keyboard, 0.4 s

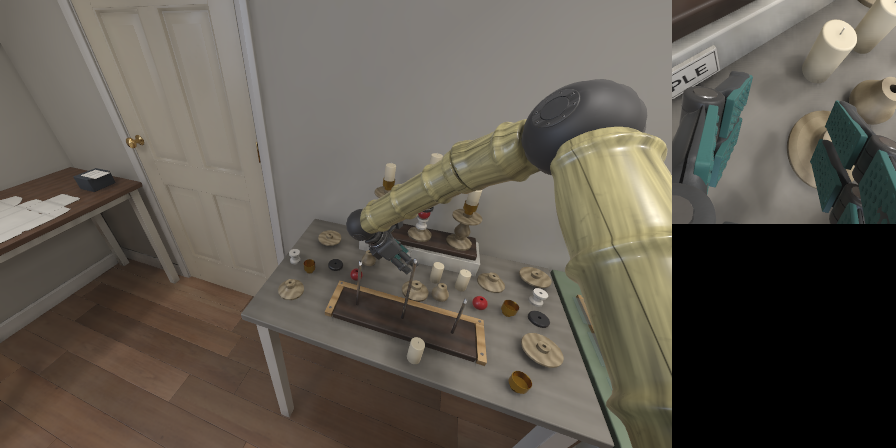R 222 602 652, 65 73 19, 27 0 -96, 54. Base. Camera 695, 0 58 82, 100 0 0

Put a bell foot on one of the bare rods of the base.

> d19 f8 s23 e5
